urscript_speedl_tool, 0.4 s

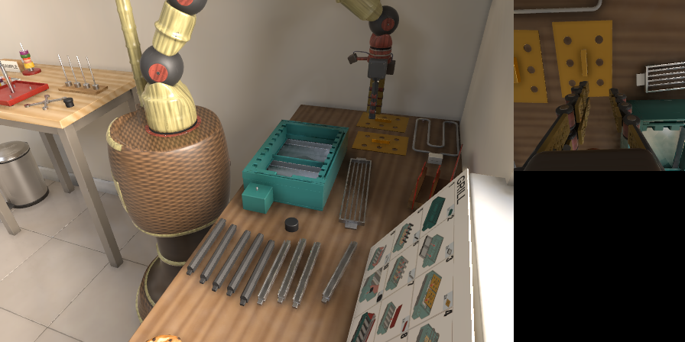R 347 542 1140, 0 100 0, -36 0 -93, 30. Base. Camera 1458, -3 55 83, 100 6 0

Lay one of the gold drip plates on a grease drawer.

speedl(in_tool([0.000, -0.001, 0.000, 0.00, 0.00, 0.00]), a=5)
rq_move(197)
set_base([0.099, 0.020, 0.003])
